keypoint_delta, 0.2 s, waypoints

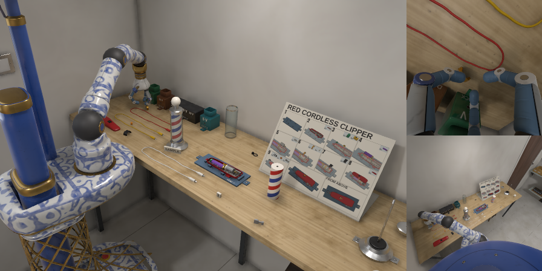R -317 841 1729, 0 100 0, -75 0 67, 36, tips 0 -26 133, 23 13 133, -22 13 132. Base. Camera 872, 1 52 86, 100 -1 0

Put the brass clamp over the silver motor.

R497501496516498501509502507t500498500i502501500m499501500 B500500500
